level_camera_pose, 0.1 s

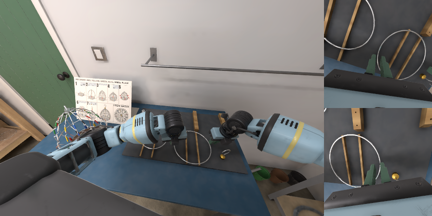R 273 512 326, -12 97 20, 99 11 6, 14. L 62 504 321, 9 97 21, 99 -11 6, 14. Base. Head 18 40. Camera 582, 0 64 77, 100 0 0
R568628331488597520599511506014 L516626330509597521599489506014 B500500500 E500500

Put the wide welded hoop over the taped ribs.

R569629332488597520599511506014 L516627330509597521599489506014
